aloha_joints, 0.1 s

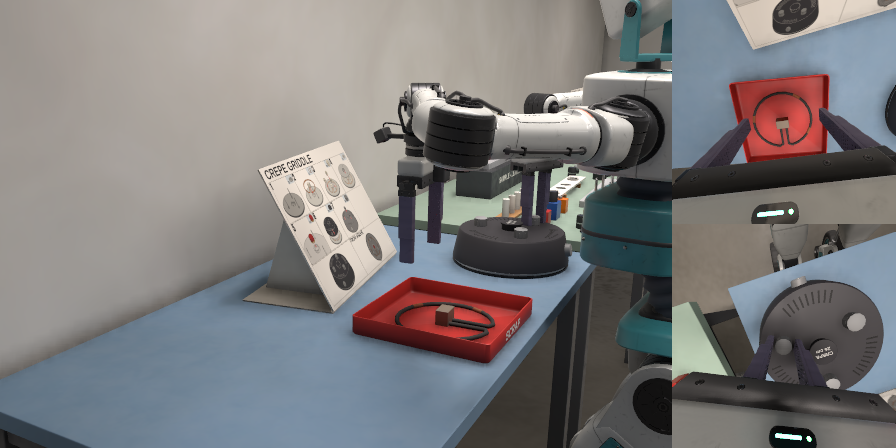R joints 89 55 -90 130 -91 90 93, 341 -199 92, 0 0 -100, 31 95 0, 38. L joints 101 72 -94 127 97 -93 65, 351 297 138, 0 0 -100, 18 -98 0, 128. Torso joints 332. Base. Camera -293 1393 502, 59 -77 -25, -79 -61 0
[1.766, 1.262, -1.639, 2.211, 1.693, -1.629, 1.133, 1.00, 1.558, 0.957, -1.576, 2.265, -1.584, 1.565, 1.622, 0.30, 0.332, 0.000, 0.000, 0.000]

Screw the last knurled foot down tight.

[1.766, 1.261, -1.640, 2.211, 1.692, -1.628, 1.133, 1.00, 1.564, 0.956, -1.585, 2.265, -1.585, 1.561, 1.099, 0.30, 0.332, 0.000, 0.000, 0.000]
